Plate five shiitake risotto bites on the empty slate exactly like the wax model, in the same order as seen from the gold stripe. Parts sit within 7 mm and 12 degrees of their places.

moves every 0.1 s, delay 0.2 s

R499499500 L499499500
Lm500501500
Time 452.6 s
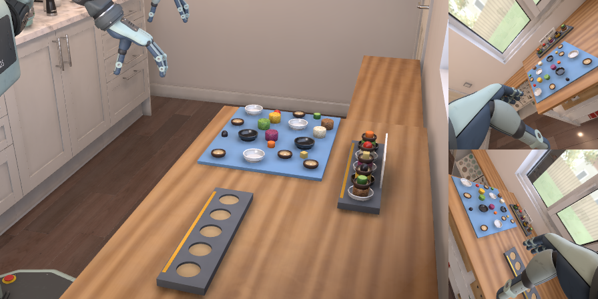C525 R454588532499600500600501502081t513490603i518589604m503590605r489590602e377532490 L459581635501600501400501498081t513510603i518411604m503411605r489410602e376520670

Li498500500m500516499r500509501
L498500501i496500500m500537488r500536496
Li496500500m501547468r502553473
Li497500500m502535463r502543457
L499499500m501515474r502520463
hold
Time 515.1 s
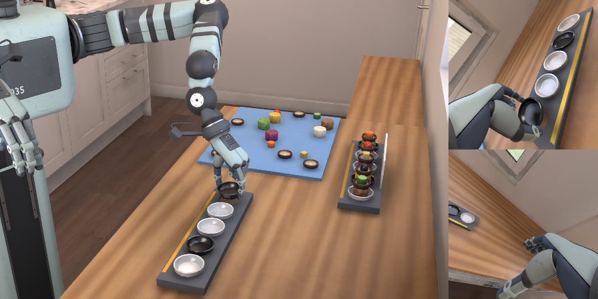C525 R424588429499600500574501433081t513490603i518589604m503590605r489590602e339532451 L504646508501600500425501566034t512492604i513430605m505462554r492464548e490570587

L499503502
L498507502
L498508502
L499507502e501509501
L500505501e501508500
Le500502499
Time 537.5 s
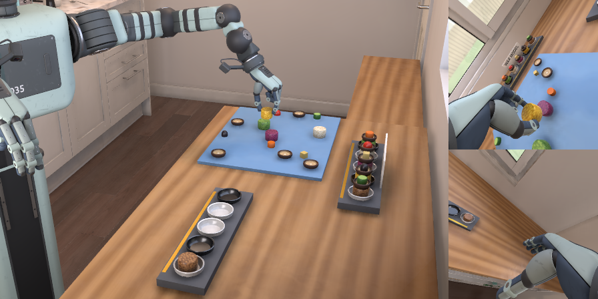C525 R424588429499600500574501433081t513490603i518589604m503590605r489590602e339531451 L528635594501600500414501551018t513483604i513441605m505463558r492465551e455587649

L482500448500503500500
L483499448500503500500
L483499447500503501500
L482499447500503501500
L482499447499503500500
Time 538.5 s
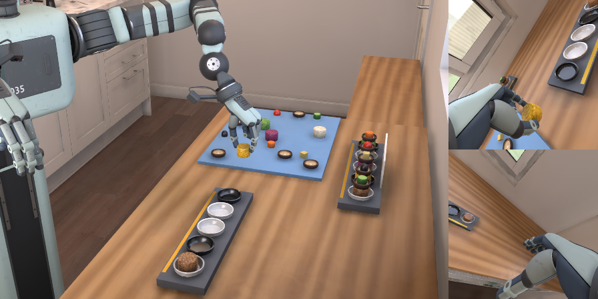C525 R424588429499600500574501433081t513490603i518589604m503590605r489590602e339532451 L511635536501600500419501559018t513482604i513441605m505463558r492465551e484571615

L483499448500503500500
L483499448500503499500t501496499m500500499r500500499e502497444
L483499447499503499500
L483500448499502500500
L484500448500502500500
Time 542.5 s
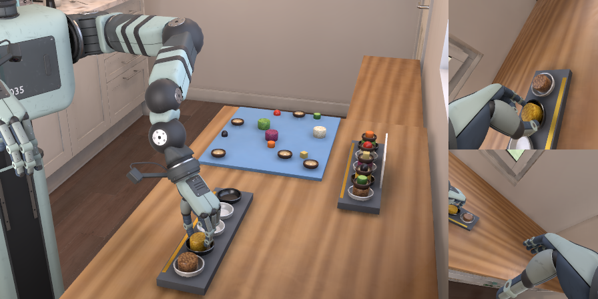C525 R424588429499600501574501433081t513490603i518589604m503590605r489590602e339532451 L489647463501600500428501570020t513484604i513440605m505463557r492465551e476572543

Lt500506500i500493500m500500502r500500501
Lm500500503r500501503
Lt500503500m500500504r500501504
L500498501m500500503
L500494501m500500502r500500502
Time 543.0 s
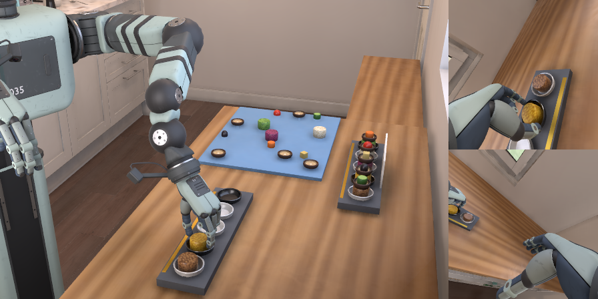C525 R424588429499600501574501433081t513490603i518589604m503590605r489590602e339532451 L489647463501600500428501570028t513489604i513434605m505464559r492466552e476573543

L500488503
L502483509m500500501
L504481516500499500500t500501500i500498500
L510485530t500504500i500496500e515494526
L514491542500498500500
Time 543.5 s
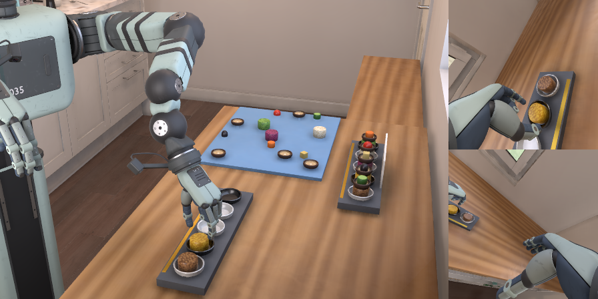C525 R424588429499600501574501433081t513490603i518589604m503590605r489590602e339532451 L490641465501600500428501570029t513490604i513432605m505464562r492466555e477570545

L517497550
L517498551500498500500
L516499551
L516499550500498500500e511502549
L516499550e508505550
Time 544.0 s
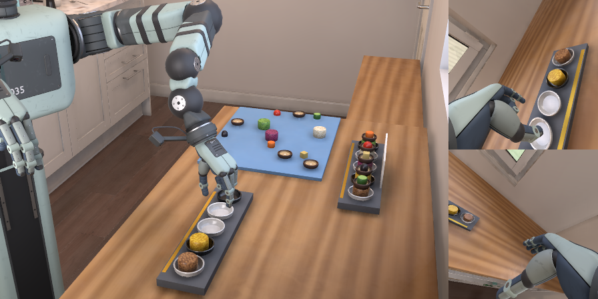C525 R424588429499600501574501433081t513490603i518589604m503590605r489590602e339532451 L498638488501600500426501567035t513493604i513429605m505464562r492466555e486566565

L516500551500498501500e504505550
L517499551e500505550
L517499550500498500500e496507551
L516499550e493509548
L516499549501498500500e489509547
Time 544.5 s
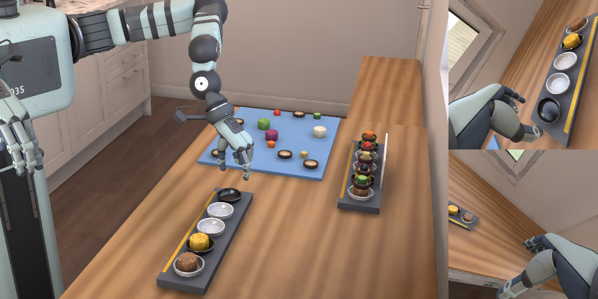C525 R424588429499600501574501433081t513490603i518589604m503590605r489590602e339532451 L506638513501600499424501565035t513493604i513429605m505464562r492466555e489568593

L517499550
L516499549500498500500
L516499550
L516499549500498500500
L516500549
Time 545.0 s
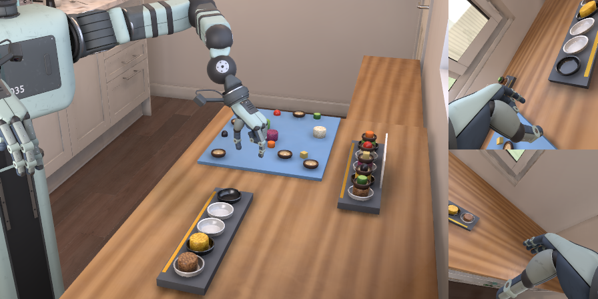C525 R424588429499600500574501433081t513490603i518589604m503590605r489590602e339532451 L516638543501600500422501562035t513493604i513429605m505464562r492466555e482573620

L517499550500498500500
L516499549500498500500
L516500549501498499500
L515502546501498499500
L513503541500498500500
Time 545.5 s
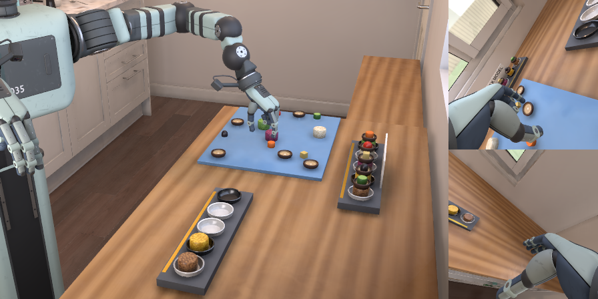C525 R424588429499600500574501433081t513490603i518589604m503590605r489590602e339532451 L525638570500600500420501560035t513493604i513429605m505464562r492466555e468581639

L511505534500498500500
L509506527
L506507520500499500500
L503507514
L501506508500499500500
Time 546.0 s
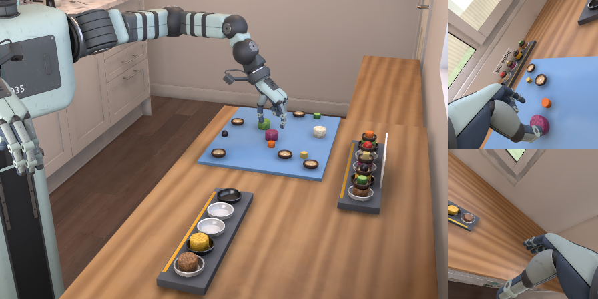C525 R424588429499600500574501433081t513490603i518589604m503590605r489590602e339532451 L532641589501600500418501557035t513493604i513429605m505464562r492466555e460586646

L500504504
hold
hold
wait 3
L498499498
hold
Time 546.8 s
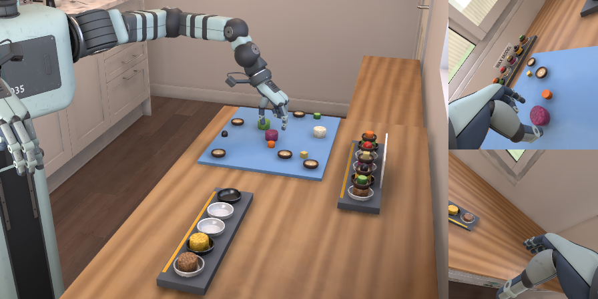C525 R424588429499600500574501433081t513490603i518589604m503590605r489590602e339532451 L533644593500600500417501556035t513493604i513429605m505464562r492466555e459587647

hold
hold
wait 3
L497504501t500498500
L496509501t500493500i500505500m500500499r500500499
L497510501t500497500i500501500m500499500r500500501
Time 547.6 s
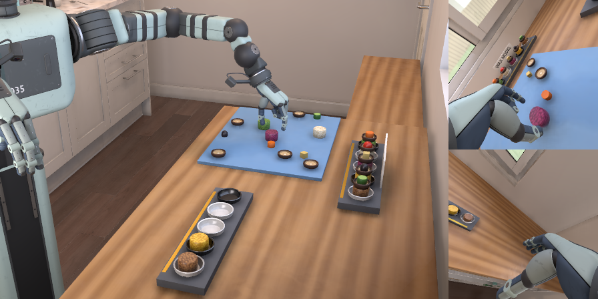C525 R424588429499600500574501433081t513490603i518589604m503590605r489590602e339531451 L533644592500600500417501556035t513493604i513429605m505464562r492466555e459587646

L498509501t500497500i500502500m500499500
L499506500t500495500i500504500m500500499r500500499
L499503500t500498500i500503500m500501500r499500500
Lt500496500i500505500r499500500
Lt499496500i500505500m500500501r500500501
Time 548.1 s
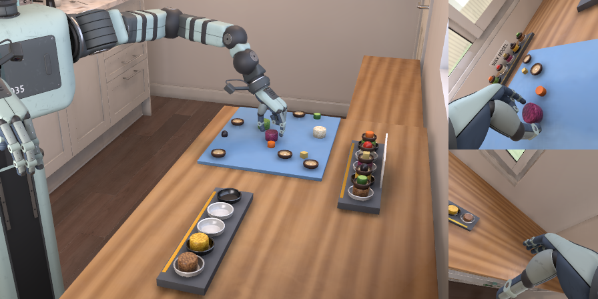C525 R424588429499600500574501433081t513490603i518589604m503590605r489590602e339531451 L532649593500600500417500556029t513489604i513431605m505463562r492466556e458587647

Li500505500
Lt500497500i500505500
Lt501500500i500502500
Lt501497500i501504499m500500498r500500498
Lm500500497
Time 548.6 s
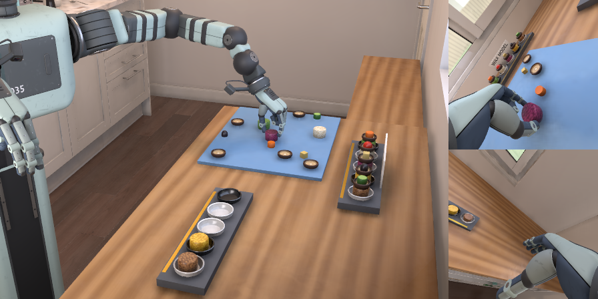C525 R424588429499600500574501433081t513490603i518589604m503590605r489590602e339531451 L532649593500600500417501556021t512484604i513438605m505463562r491466556e458587647

Lt500495499i500504499r500500497
L499498499m500500497
L499492499r500500498
L498484499r500499498
L497476495m500500499
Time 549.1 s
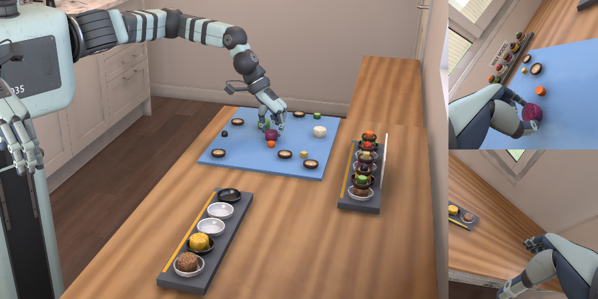C525 R424588429499600500574501433081t513490603i518589604m503590605r489590602e339531451 L532649592500600500417501556019t513483604i513439605m505463559r492466553e458587647

L495472488
L490474474501501500500
L485481461
L483488453500501500500
L483494451
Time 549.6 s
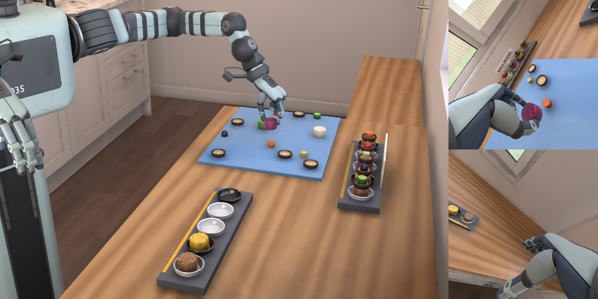C525 R424588429499600500574501433081t513490603i518589604m503590605r489590602e339532451 L530638587501600500418501557018t513482604i512440605m505463557r492465551e460586645

L482498451500501500500
L482499452
L482499452500501500500
L482499452499501500500
L482500452499501500500e525487460
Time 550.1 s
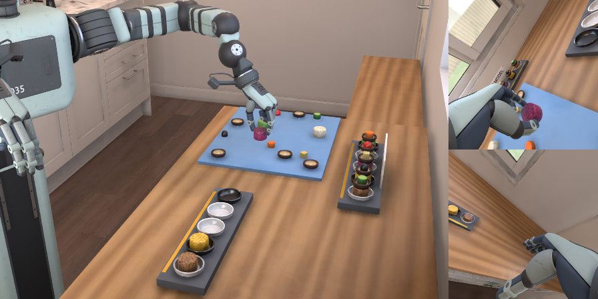C525 R424588429499600500574501433081t513490603i518589604m503590605r489590602e339531451 L522635560501600500419500558018t513482604i512440605m505463557r492465551e472578635

L482500452500502500500e523490457
L482499452e520488454
L482498452e517487450
L483499453500501500500
L482499452
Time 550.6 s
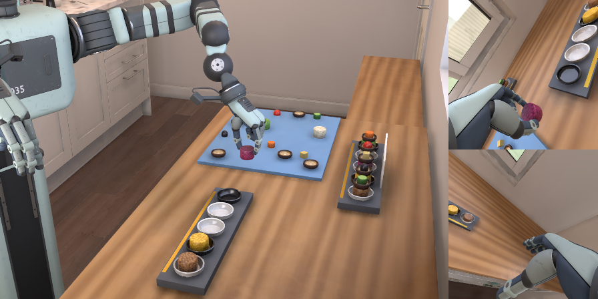C525 R424588429499600500574501433081t513490603i518589604m503590605r489590602e339532451 L514635536501600500420501560018t513482604i512440605m505463557r492465551e485571613

L482499452
L483500453500501500500
L483500453e498498448
L483500453499501499500t499497500i501504500e495501450
L484502456499501499500e492502453
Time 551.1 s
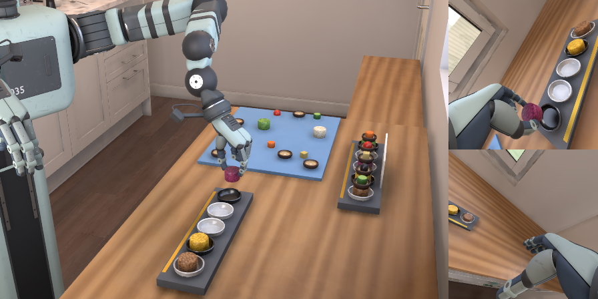C525 R424588429499600500574501433081t513490603i518589604m503590605r489590602e339532451 L504635507500600500421500561018t513482604i512440605m505463557r492465551e489565585

L486504461500501500500e490502459
L488506468500501500500e490504465
L490507475t500495499i500504499e492508474
L493507483499501500500e494508480
L495508488
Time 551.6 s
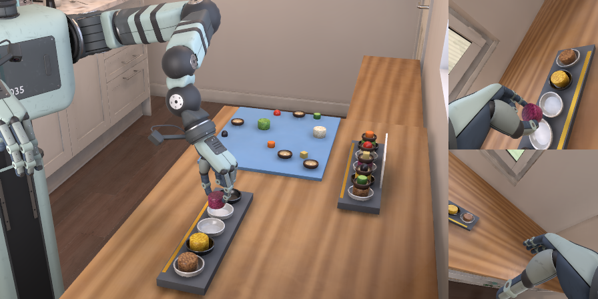C525 R424588429499600500574501433081t513490603i518589604m503590605r489590602e339532451 L497637484501600500422500562018t512482604i513440605m505463557r492465551e485566561

L497506493
L498504498
hold
L500500501
hold
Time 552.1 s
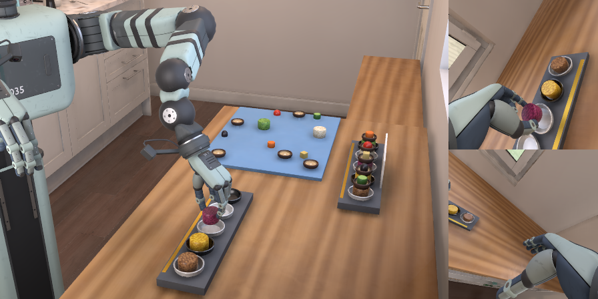C525 R424588429499600501574501433081t513490603i518589604m503590605r489590602e339532451 L494641477501600500422501563017t512481604i513440605m505463557r492465551e483568555

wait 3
L499499502
L500499503
hold
hold
Lt501496500
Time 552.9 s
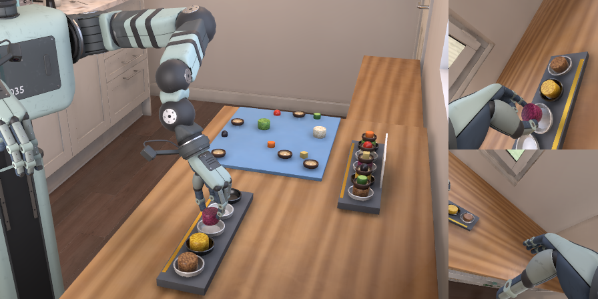C525 R424588429499600501574501433081t513490603i518589604m503590605r489590602e339532451 L494641477501600500422501563017t512481604i513441605m505463557r492465551e483569555

hold
hold
hold
hold
hold
L499504501
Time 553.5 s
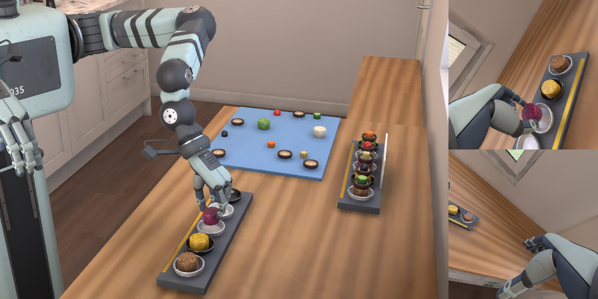C525 R424588429499600501574501433081t513490603i518589604m503590605r489590602e339532451 L495641477501600500422501563017t513481604i513441605m505463557r492465551e483569555

L499508502
L500509502
L500508502
L499507501
L499504501t500497500i500503500
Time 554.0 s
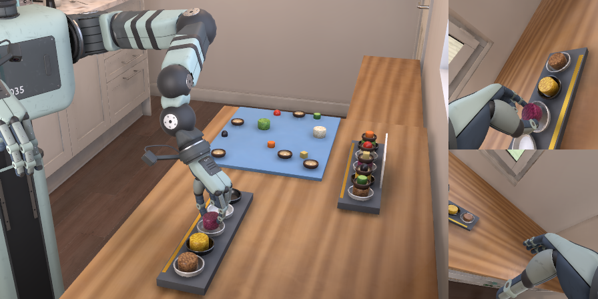C525 R424588429499600501574501433081t513490603i518589604m503590605r489590602e339532451 L495644478501600500422501563017t513481604i513441605m505463557r492465551e483570555

L500502501t500499500i500501500
L500501501t500501500i500499500
hold
Lt500501500i500499500
Lt500501500i500499500
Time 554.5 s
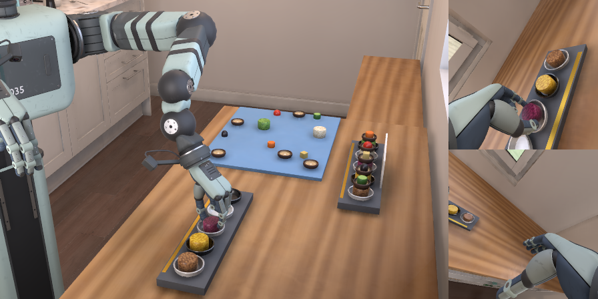C525 R424588429499600501574501433081t513490603i518589604m503590605r489590602e339532451 L495646478501600500422501563018t512482605i512440605m505463557r492465551e483571555

Lt500503500i500497500
Lt500507500i500494500m500500502r500500501
Lm500500503r500501503
Lm500500504r500501504
hold
Li500499500m500500502
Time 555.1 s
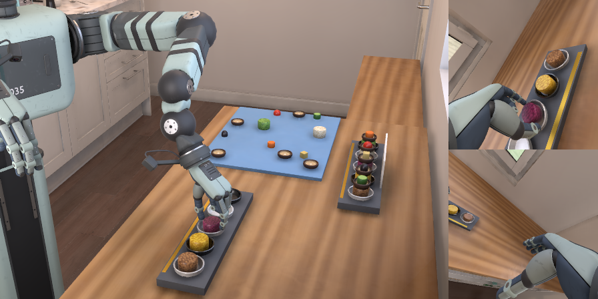C525 R424588429499600501574501433081t513490603i518589604m503590605r489590602e339532451 L495647477501600500422501563028t512489605i512433605m505463560r492466553e483571555

L499494502r500500501
L500488503
L504483508
L508481515t500501500i500498500
L516485528500499500500t500503500i500496500
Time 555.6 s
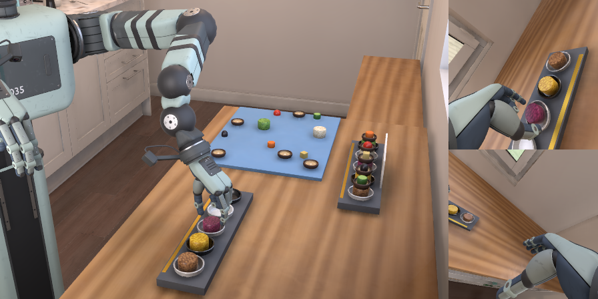C525 R424588429499600501574501433081t513490603i518589604m503590605r489590602e339532451 L495643478501600500423501563030t512490605i512432605m505464562r492466555e483570555

L523492539e513500539
L527497546500499500500
L528499547500499500500
L528499547500499500500
L527499546500499500500
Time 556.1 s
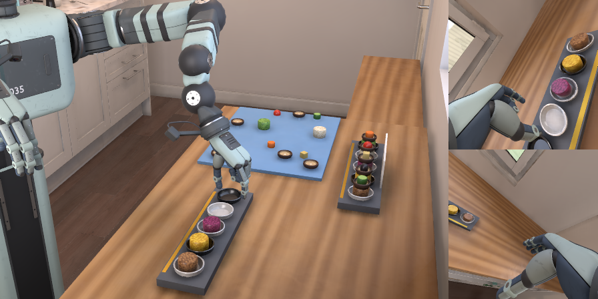C525 R424588429499600501574501433081t513490603i518589604m503590605r489590602e339531451 L506638497501600500422501562034t512492605i512428605m505463562r492466555e488567573

L527499546500499500500e500508544
L527499547500498500500
L527499546
L527499546
L528499546500499500500
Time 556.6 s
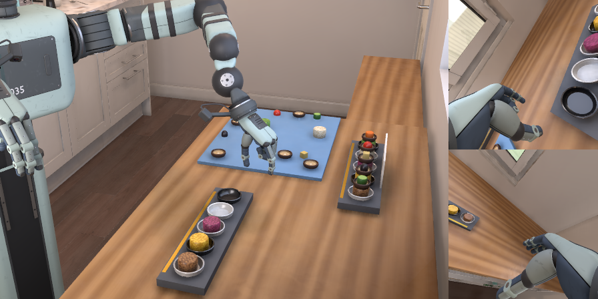C525 R424588429499600501574501433081t513490603i518589604m503590605r489590602e339532451 L521638522501600500420501560034t512492605i512428605m505463562r492466555e489569599

L527499546
L527499546500499499500
L527499546500498499500
L527499546
L527499546500499500500
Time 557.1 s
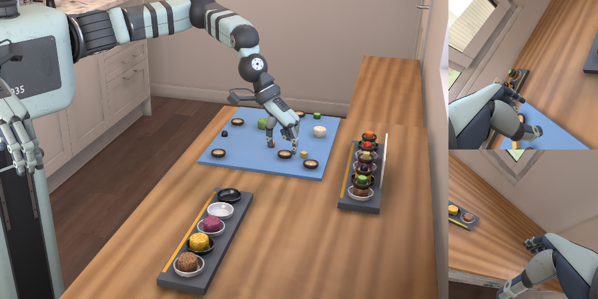C525 R424588429499600500574501433081t513490603i518589604m503590605r489590602e339532451 L535638544501600500419501559034t512492605i512428605m505463562r492466555e483573618

L527499546501499500500
L527499545
L527499545500499500500
L527500545500498500500
L525501542
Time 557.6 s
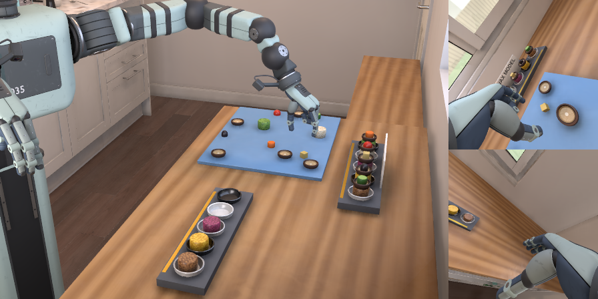C525 R424588429499600500574501433081t513490603i518589604m503590605r489590602e339532451 L552638572500600500418500557034t512492605i512428605m505463562r492466555e478575627

L522503538500499499500
L518505532500499499500
L514506526
L509507518501499500500
L506506512
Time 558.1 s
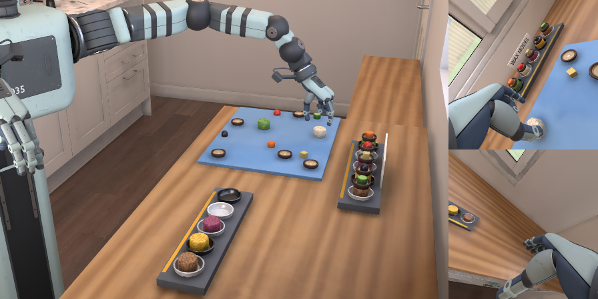C525 R424588429499600500574501433081t513490603i518589604m503590605r489590602e339532451 L564641593501600499417501556034t512492605i512428605m505463562r492466555e479576625

L503505507
L501503504
hold
L499500500
hold
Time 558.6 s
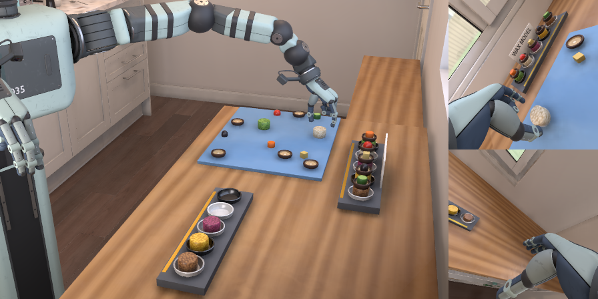C525 R424588429499600500574501433081t513490603i518589604m503590605r489590602e339532451 L567644598500600500416500555034t512492605i512428605m505463562r492466555e481577622

L498499500
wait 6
L498498498
hold
hold
L498498500
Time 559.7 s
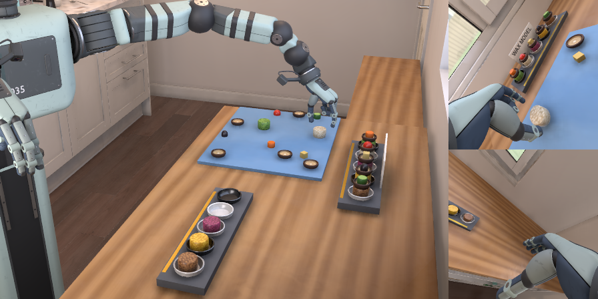C525 R424588429499600500574501433081t513490603i518589604m503590605r489590602e339532451 L567644598500600500416500555034t512492605i512428605m505463562r492466555e481577622

hold
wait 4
L497504500t500498500i500503500
L495508500t501495500i501504500m500500499r500500499
L495510501t500499500i500501500m500500501r500500501
L497509501t500498500i500502500m500500501r500500501
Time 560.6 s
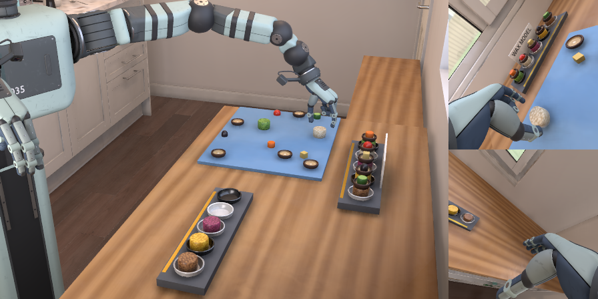C525 R424588429499600500574501433081t513490603i518589604m503590605r489590602e339532451 L567645598501600500416500555034t512492605i512429605m505463562r492466555e481577622

L498506500t500496500i500505500m500500499r500500499
L499502500t500498500i500503500m499500500r500500499
Lt500496500i500505500m499500500
L498499500t500496500i500505500m500500501r500500501
Lt500496500i500505500
